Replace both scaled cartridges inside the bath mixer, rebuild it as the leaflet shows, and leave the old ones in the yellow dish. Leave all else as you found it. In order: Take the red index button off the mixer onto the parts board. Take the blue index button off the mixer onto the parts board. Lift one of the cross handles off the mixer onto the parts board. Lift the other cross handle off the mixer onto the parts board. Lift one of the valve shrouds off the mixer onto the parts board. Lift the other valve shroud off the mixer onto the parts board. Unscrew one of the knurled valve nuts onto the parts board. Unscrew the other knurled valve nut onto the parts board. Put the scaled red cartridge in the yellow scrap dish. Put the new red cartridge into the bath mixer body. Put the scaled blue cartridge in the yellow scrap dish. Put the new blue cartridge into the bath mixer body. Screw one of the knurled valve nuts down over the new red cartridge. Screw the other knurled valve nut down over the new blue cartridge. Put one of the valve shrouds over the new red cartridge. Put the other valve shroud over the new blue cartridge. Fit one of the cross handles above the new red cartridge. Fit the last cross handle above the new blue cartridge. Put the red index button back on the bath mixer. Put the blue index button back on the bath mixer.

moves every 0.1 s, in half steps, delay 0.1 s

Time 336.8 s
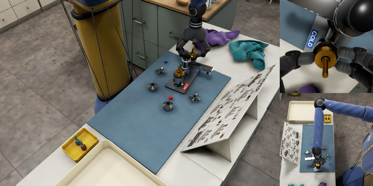C548 R552698490500600500401500510037t500468659i515528661m485528661e486563420

R501496506500462500500t500503499i500498499m500498499
Rt500504498i500497498m500497498
Rt500504497i500497498m500498498
R498498502500520500500t500504498
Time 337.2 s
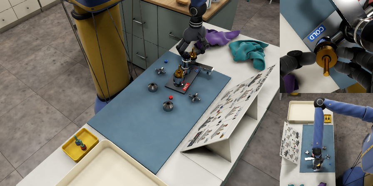C548 R552698490500600500403500475032t500471659i515526660m485526660e487559422

R498496502500560500500t500504498
R498496502500588500500m500499500e485532485
R498498502500598500500t500506498i500496499m500497500
R498498502498598500500t500507498
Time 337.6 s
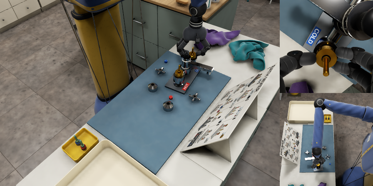C548 R552698490500600501401500512031t500471658i515525659m485524659e485563420

R498498502498598500500e489532489
R496498504500598500500
R496498504500598500500
R496500502498596500500t500506497
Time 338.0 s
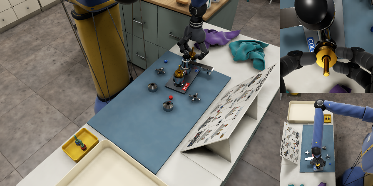C548 R553698490500600501434499575030t500471659i515524660m485523659e483569418

R496498504498570500500t500503499i500499500m500499500e491522495
Rt500499500i500501500m500500499
R499498506500478500500t500498500i500503500m500501500
R498500504500434500500t500497500i500504500m500503500
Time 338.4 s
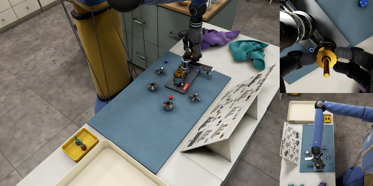C548 R552698490500600500477500597030t500471659i515523660m485523659e482574417

R500498504500410498500e506470503
R500498504500404498500m500502500
R502498504498404500500
R500498504498406500500
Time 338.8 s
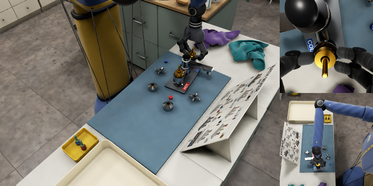C548 R552698490500600500426500567037t500467659i515527660m485526659e483568418

R500496502500404500500e509470509
R500496502500404500500
R500496502500410500500t500507499i500497500m500498501
R500496502500442500500t500505499i500499500m500500501e507478507
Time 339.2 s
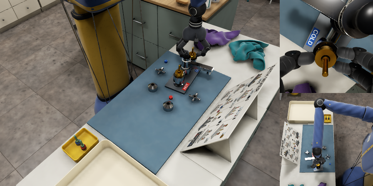C548 R552698490500600500400500493037t500468659i515527660m485526659e486560421

R500500502t500505498i500498500m500498500
Rt500506497i500498499m500497498
R498498502500506500500i500497499
R498498502500538500500t500506498i500497499m500497499
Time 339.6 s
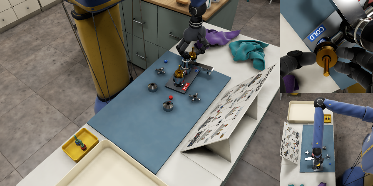C548 R553698490500600500403500475031t500471658i515526659m485525659e487558422

R496498502500578500500t500506498i500497499
R496498502500596500500i500497499
R498500504500598500500e487536487
R496498504500598500500
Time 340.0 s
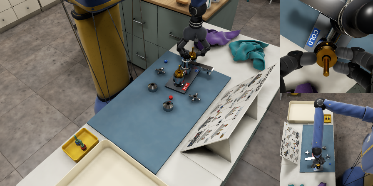C548 R553698490500600500402500521030t500472659i515524659m485523659e485564420

R496500504500600500500
R496500504500600500500e489536491
R496500504498598500500
R496500504498586500500t500504499i500499500m500499500
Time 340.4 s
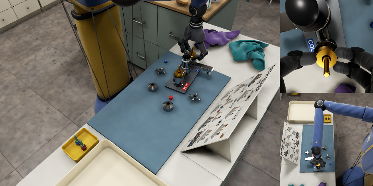C548 R553698490500600500449500586030t500472659i515524659m485523659e483572418

R496498504500550500500t500501500
R496500504500504500500t500499500i500501500m500501500
R496500504500456500500t500497500i500503500m500503500
R498498504500422500500e506476503
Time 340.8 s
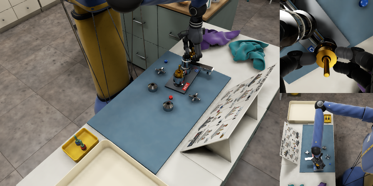C548 R552698490500600500473500596031t500471659i515524659m485524659e482574417

R500498504500408500500
R501498506500404500500
R500498504500404500500e511468509
R500498502500404500500t500501499
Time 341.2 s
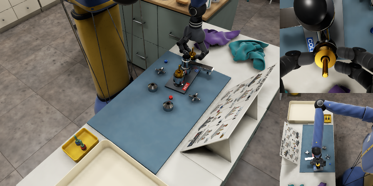C548 R552698490500600500421500561036t500468659i515527659m485526659e484568419

R500496502500404500500
R500496504500404500500
R500498502500422498500t500503500i500496501m500497501e507472507
R500498502500462498500i500499500m500499500
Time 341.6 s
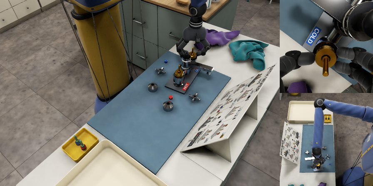C548 R552698490500600500400500492036t500468658i515527659m485526659e486561421

R500498502500492500500t500505499i500498500m500498500
Rt500506498i500497498m500497498
R500498502500520500500
R498498502500560500500t500506498i500496498m500497499
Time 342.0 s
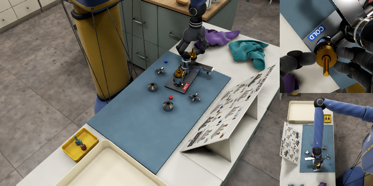C548 R552698490500600500403500475031t500471658i515526660m485524659e487559422

R498498502500588500500i500496499
R498498502500596500500
R498498502498598500500
R496498502498598500500
